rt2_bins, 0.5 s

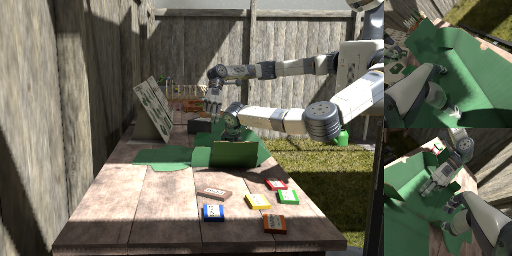R 631 -146 135, 14 -1 -99, 8 100 0, 25, tips 15 27 124, 24 67 125, 7 67 125, -10 40 64, -21 39 58. L 562 2 14, 1 -3 -100, 8 100 -2, 96, tips 15 13 123, 23 -106 124, 6 -111 124, -10 -40 66, -21 -39 60. Base. Camera 788 1378 428, -4 -98 -21, -100 4 0

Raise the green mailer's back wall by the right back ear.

0 169 125 108 127 117 128 187 128 128 128 128 128 128 128 128 128 128 128 129 128 128 128 128 128 128 128 128 128 12 128 128 128 128 128 128 128 132 129 128 128 128 128 128 128 128 128 128
